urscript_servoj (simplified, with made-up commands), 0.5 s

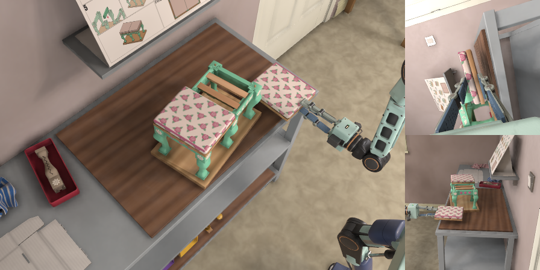R joints 48 76 3 121 -38 -101 78, 515 -250 849, 99 -17 -2, -1 1 -100, 32. Torso joints 368. Base. Camera 373 614 1966, 28 -44 -85, -82 -57 2
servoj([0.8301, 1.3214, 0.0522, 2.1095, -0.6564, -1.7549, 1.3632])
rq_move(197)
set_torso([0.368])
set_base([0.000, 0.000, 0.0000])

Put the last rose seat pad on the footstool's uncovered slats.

servoj([0.8409, 0.9317, 0.0398, 2.3282, -0.7138, -1.6424, 1.4817])
rq_move(253)
set_torso([0.369])
